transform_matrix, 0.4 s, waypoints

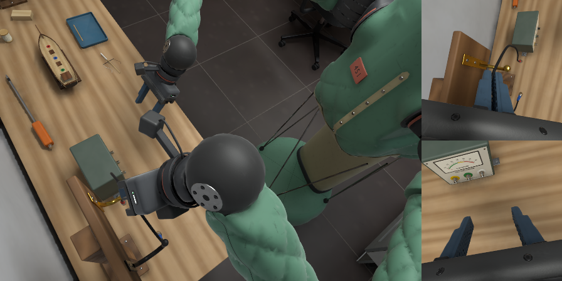R 752 -138 161, 54 21 -82, 37 -93 0, 59. L 807 190 444, 57 -25 -78, -82 -29 -50, 4. Camera 764 326 897, -22 -39 -90, -96 26 12
right matrix: 0.760 0.365 0.538 0.752 0.298 -0.931 0.211 -0.138 0.578 0.000 -0.816 0.161; gripper: 0.059
left matrix: 0.103 -0.815 0.570 0.807 -0.922 -0.294 -0.253 0.190 0.374 -0.499 -0.782 0.444; gripper: 0.004

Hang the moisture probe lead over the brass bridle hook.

right matrix: 0.760 0.365 0.538 0.752 0.298 -0.931 0.211 -0.138 0.578 0.000 -0.816 0.160
left matrix: 0.112 -0.815 0.568 0.825 -0.918 -0.303 -0.254 0.197 0.379 -0.493 -0.783 0.415; gripper: 0.000
